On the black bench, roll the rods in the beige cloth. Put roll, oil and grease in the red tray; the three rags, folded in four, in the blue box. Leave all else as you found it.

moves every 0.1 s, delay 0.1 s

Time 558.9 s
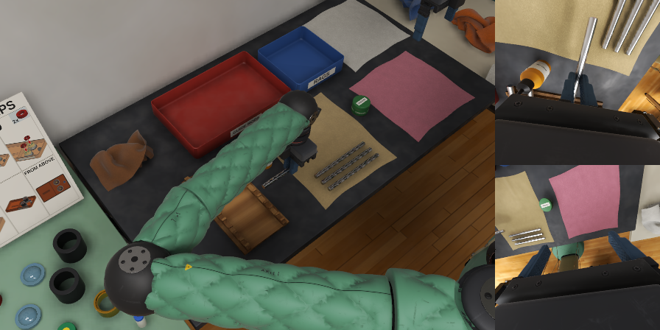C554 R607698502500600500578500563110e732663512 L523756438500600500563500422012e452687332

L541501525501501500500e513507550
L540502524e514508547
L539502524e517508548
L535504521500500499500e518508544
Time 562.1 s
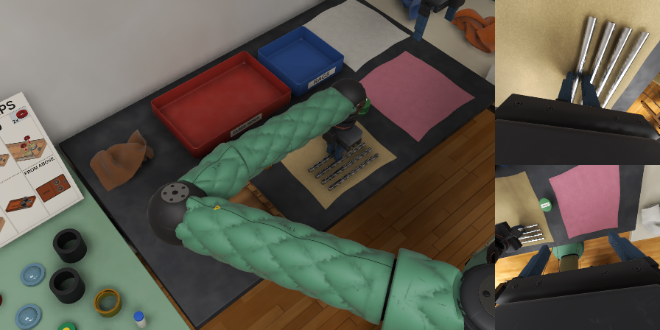C554 R607698502500600500578500562110e731663512 L551765456499600500562500422018e464695367

L493477494
L484477489e492487485
L471484482e487489471
L461492477e485494461
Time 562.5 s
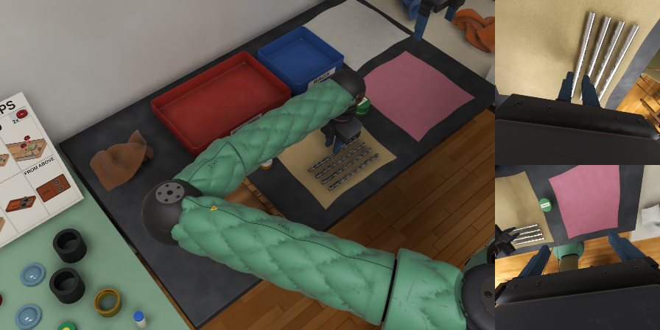C554 R607698502500600500578500563110e731663512 L548756454499600500562500422018e461690363

L457497474e486499457
L457498474e488499457
L457498475e489498456
L456497474500499500500e491498455
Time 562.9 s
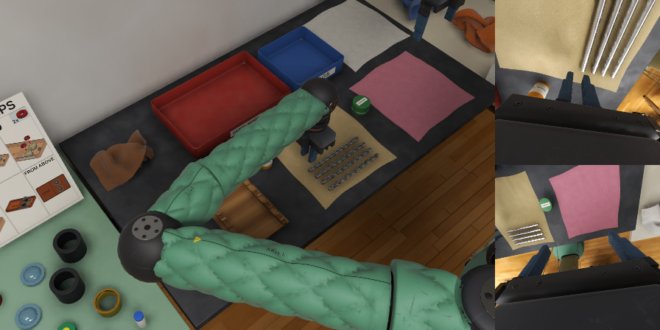C554 R607698502500600500578500563110e732663512 L528754443500600500562500422018e453687338

L457497474e493496457
L457497475
L455497480
L453498486
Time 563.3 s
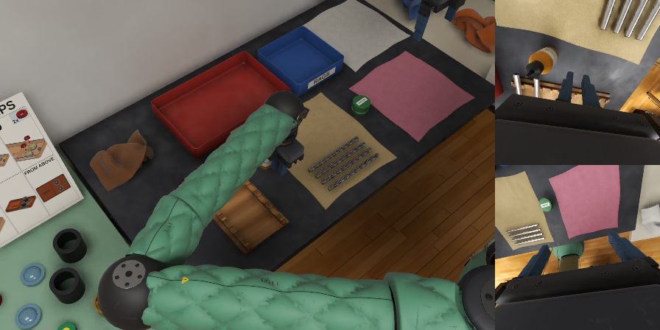C554 R607698502500600500578500562110e732663512 L511754434500600500563500422018e451685323

L451499494
L450499500
L452499502e500498493
L454500502e500497496
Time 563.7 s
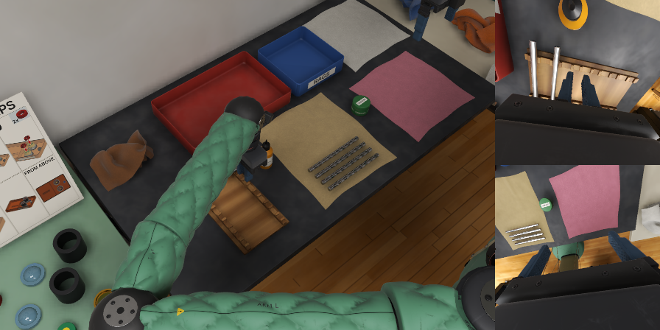C554 R607698502500600500578500562110e732663512 L489754431500600500563500422018e451685311

L469507502
L484514500
L495516499
L499513499
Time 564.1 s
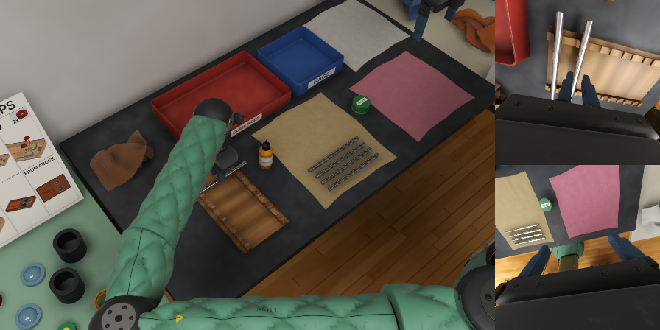C554 R607698502500600500578500562110e732663512 L475758432500600500563500422018e451686308

L501509500
L501505500
L501501499
hold
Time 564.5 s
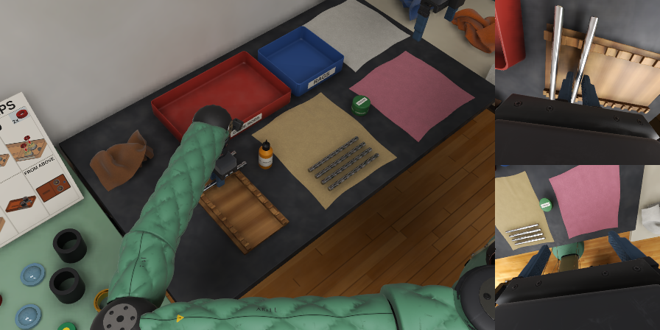C554 R607698502500600500578500563110e732663512 L475762432500600500563500422018e451687309

hold
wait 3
L501498500
hold
hold
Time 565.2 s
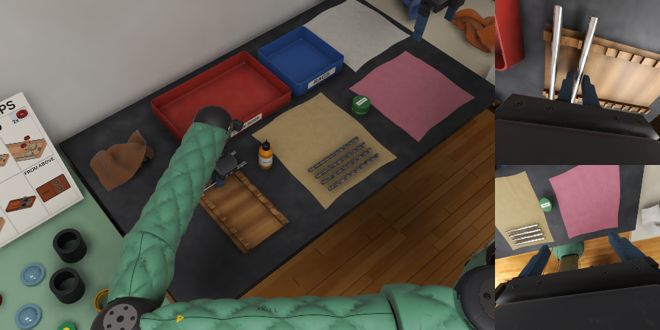C554 R607698502500600500578500562110e732663512 L475762432500600500563500422018e451688309

L501499499
hold
L501499499500500500483
hold
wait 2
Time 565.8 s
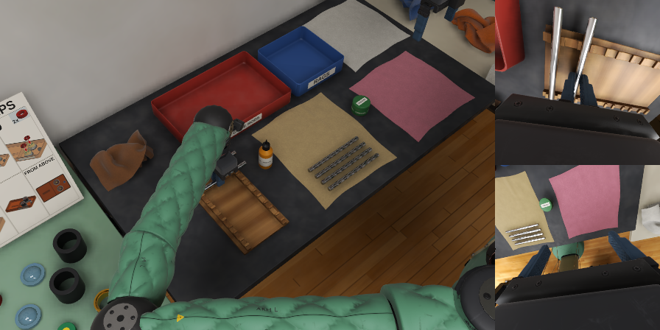C554 R607698502500600500578500562110e732663512 L475762432500600500563500422012e451688309

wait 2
L500495499
L500490499
L502482498
L506478494
L517481483e500493493
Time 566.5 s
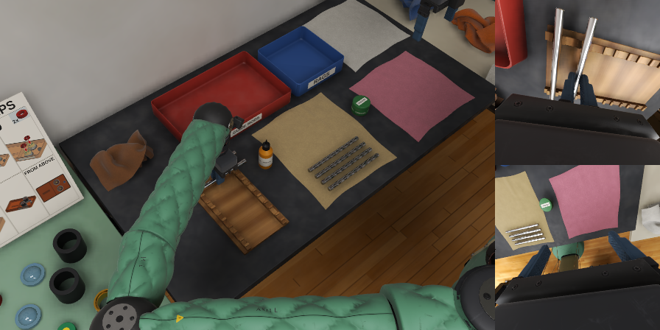C554 R607698502500600500578500562110e732663512 L475758432500600500563500422012e451686308

L530488472e500494485
L540495473
L545499482
L544500504
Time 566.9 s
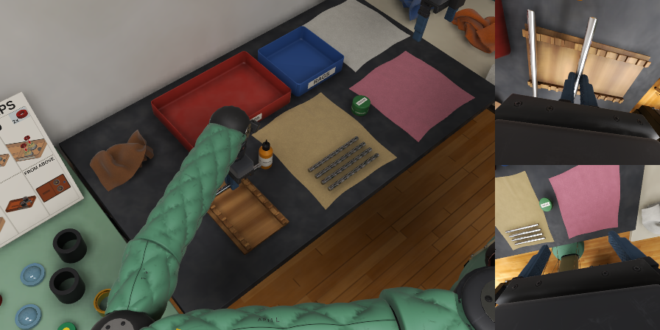C554 R607698502500600500578500562110e732664512 L487754423499600501563501422012e451684302

L543503523
L543503531e501505555
L543502531e503503555
L542501530
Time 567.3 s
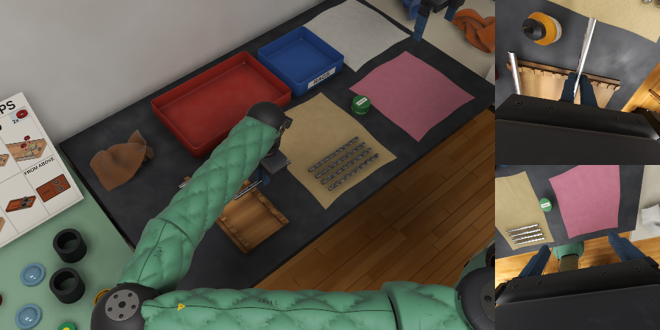C554 R607698502500600500578500563110e731663512 L508755431500600500563500422012e451686322

L543502530
L541501530
L541502530500501500500e512507554
L541502530e514506553
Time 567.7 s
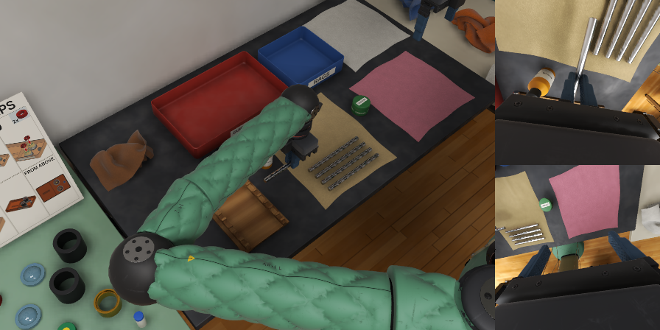C554 R607698502500600500578500563110e732663512 L524756443500600500563500422012e454689339

L541502531e517508553
L540504529e518509549
L535507525e518509543
L521512514e513511527
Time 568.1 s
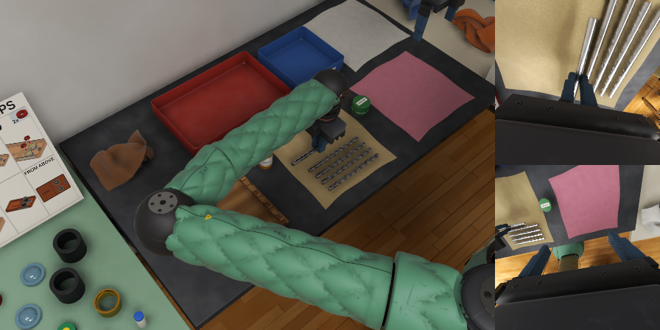C554 R607698502500600500578500562110e732663512 L542759457499600499562500422012e461691362

L507516504e506513510
L501513499501500499500e503511503
L499508498
L499504498
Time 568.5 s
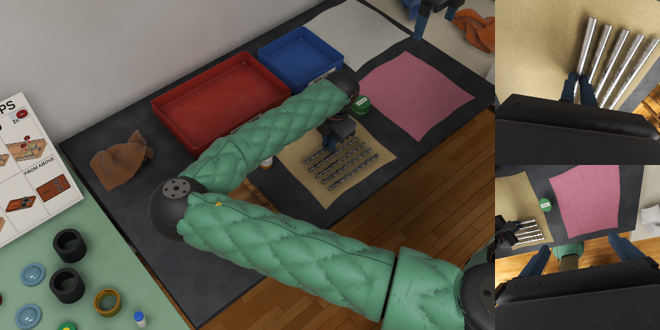C554 R607698502500600500578500563110e731662512 L548765462500600500562500422012e464695368

L500501499
hold
hold
hold
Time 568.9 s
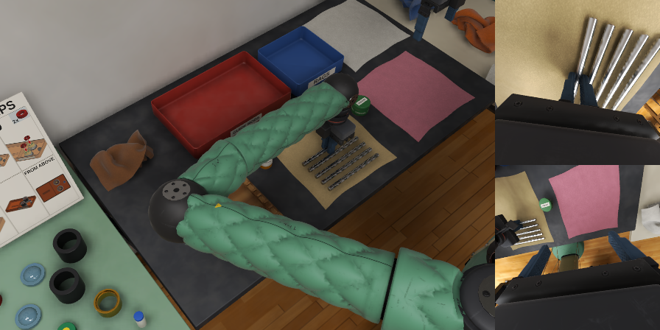C554 R607698502500600500578500562110e732663512 L548767462500600500562500422012e464695368

L500499498
hold
hold
L500499499500500500510
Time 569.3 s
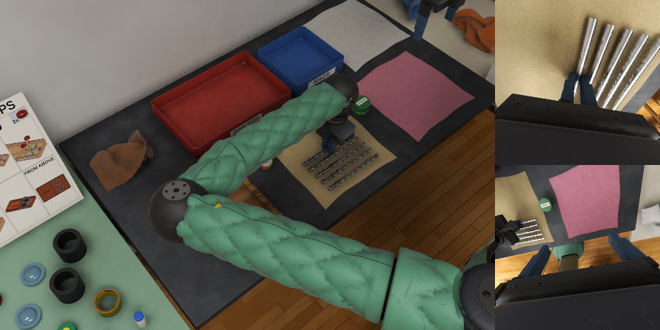C554 R607698502500600500578500563110e731663512 L548767461500600500562500422012e464696368

L500499499500500500506
hold
hold
hold
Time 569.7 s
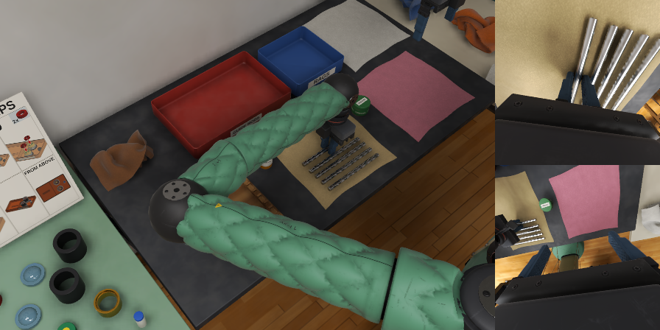C554 R607698502500600500578500562110e731663512 L548767462500600500562500422018e464696368

hold
hold
hold
L499499498
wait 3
L500495499
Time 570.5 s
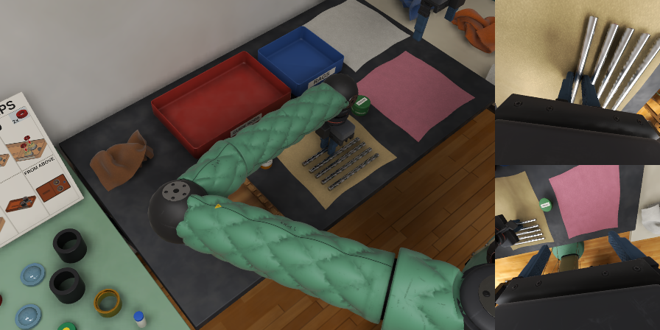C554 R607698502500600500578500562110e731663512 L548767461500600500562500422018e464696368

L500492499
L500486498
L499480497
L494477494
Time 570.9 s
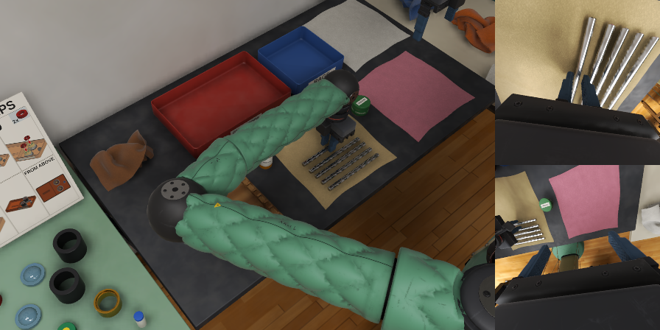C554 R607698502500600500578500562110e731663512 L548763461500600500562500422018e464694368

L487476489
L476484481
L465493474e486494464
L462497470e486496459
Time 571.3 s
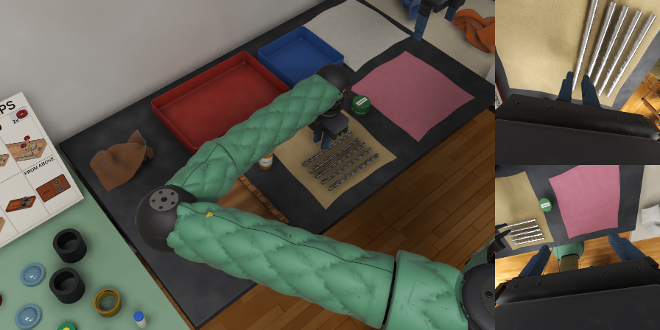C554 R607698502500600500578500563110e731663512 L538755454500600500562500422018e458689356

L460497470e487497457
L461498470e489499457
L462497471e491498458
L461497471500499500500e493496458
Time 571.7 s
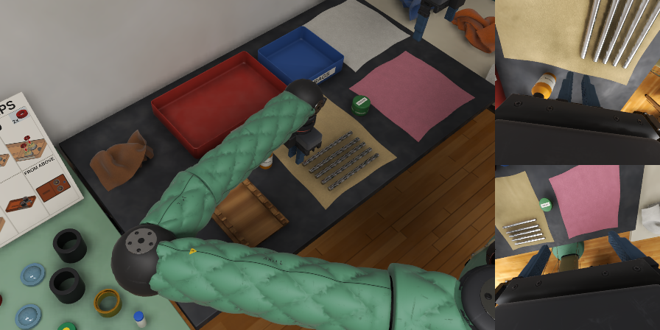C554 R607698502500600500578500562110e732663512 L522754443500600500562500422018e454687340

L461497472
L459497477
L455498484
L453498497
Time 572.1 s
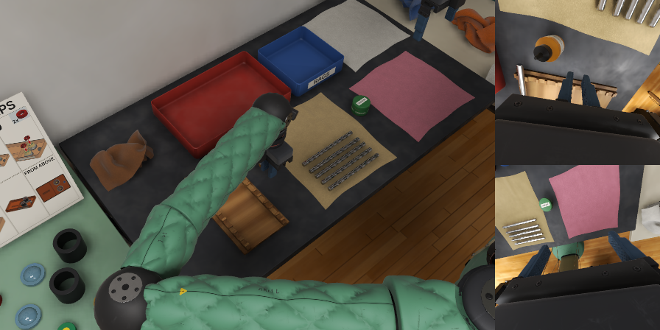C554 R607698502500600500578500562110e732663512 L504753432500600500563500422018e451686320

L455499508
L453499512e500497503
L455499513
L455498513
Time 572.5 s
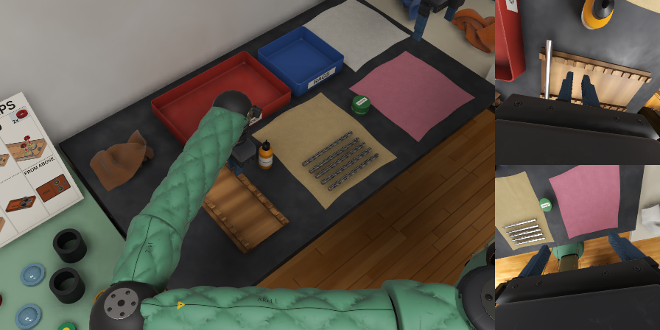C554 R607698502500600500578500563110e732663512 L481754437501600500563499422018e451684314

L457501512
L471508507
L487514503
L497515500
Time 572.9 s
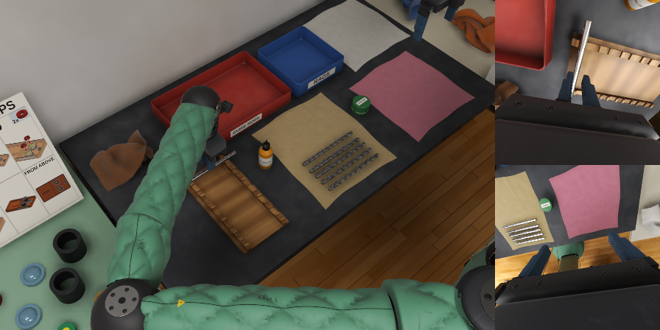C554 R607698502500600500578500563110e732663512 L468757440501600500563499422018e451686315

L500513499
L501509499
L501505499
hold
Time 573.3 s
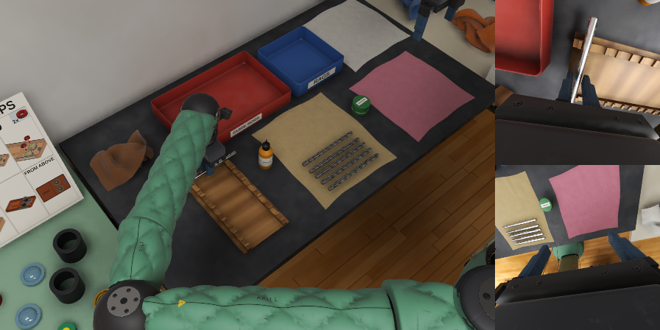C554 R607698502500600500578500563110e732663512 L468762440500600500563500422018e451688316

hold
L500499499
hold
L500499499500500500483
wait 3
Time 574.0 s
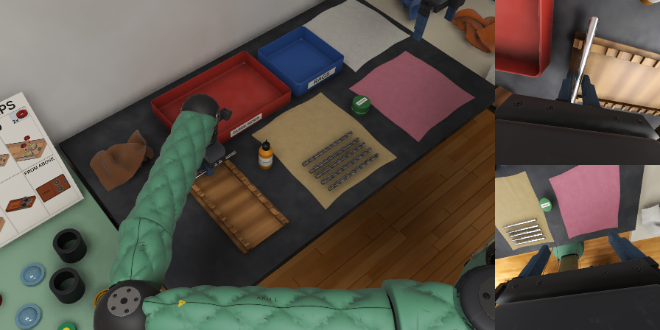C554 R607698502500600500578500562110e732663512 L468762440500600500563500422012e451688316

hold
L501498499
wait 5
L501498500e500497507
Le500497507
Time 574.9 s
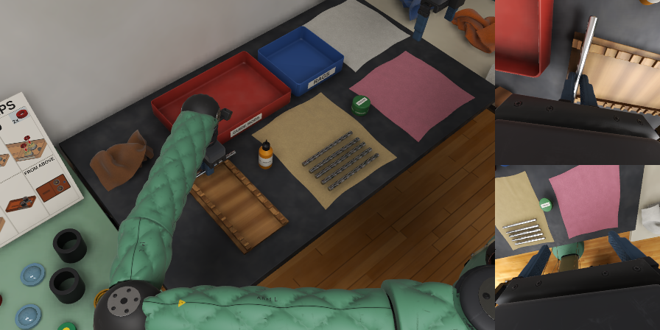C554 R607698502500600500578500562110e732663512 L468762440500600500563500422012e451688316

hold
hold
hold
L500494499
L501489498
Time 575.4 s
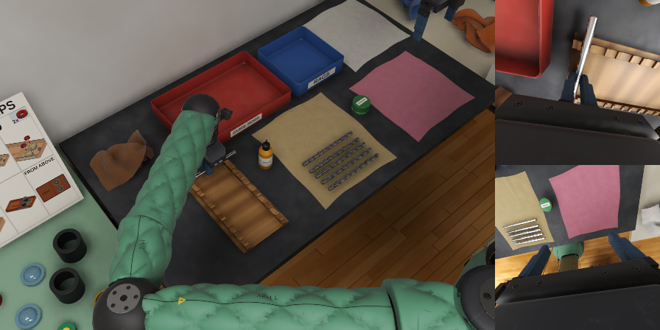C554 R607698502500600500578500562110e732663512 L468762441500600500563500422012e451687316

L502482497
L505478494
L517481483
L528489470
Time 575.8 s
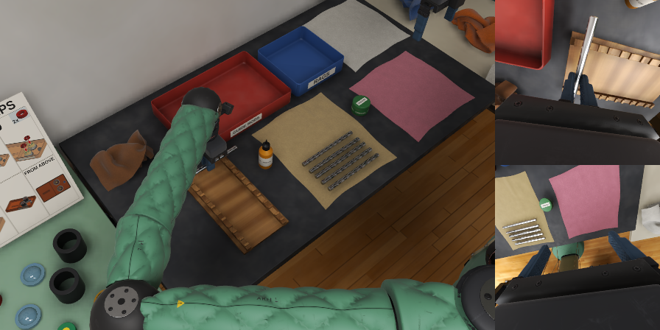C554 R607698502500600500578500563110e732663512 L471754437500600500563500422012e451685312

L534494463
L536497464e501499482
L540499472
L543500485
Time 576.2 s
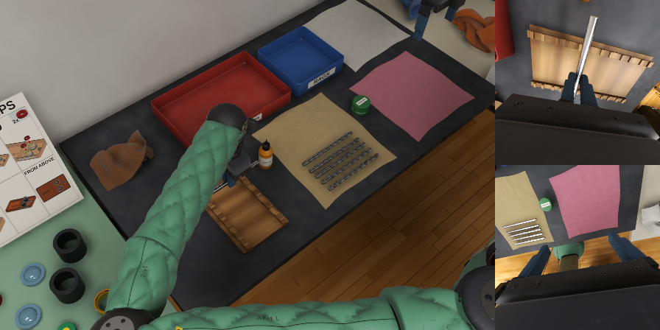C554 R607698502500600500578500562110e732663512 L485753424500600501563501422012e451684303

L542502507
L541502526e499505547
L540503534e501505556
L539502534e503507554
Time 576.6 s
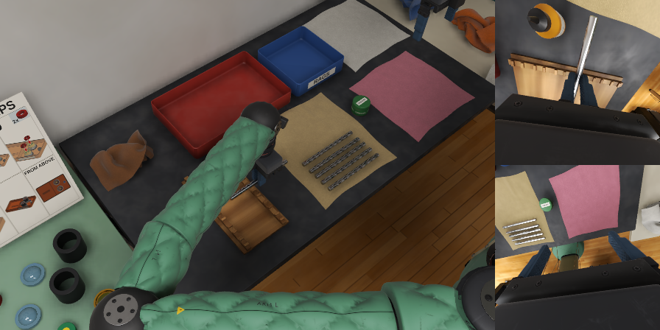C554 R607698502500600500578500563110e731663512 L505755431500600500563500422012e451686318

L540501533e506506556
L540501533
L538501533501501500500
L538502533
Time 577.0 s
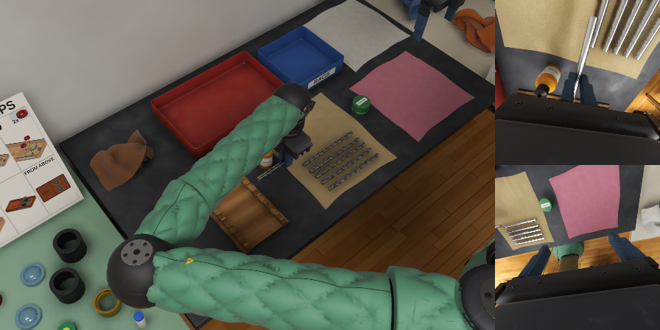C554 R607698502500600500578500563110e732663512 L520756444500600500563500422012e453687335

L538502533e515507553
L538503533500500500500e517504553
L536503531
L532506527
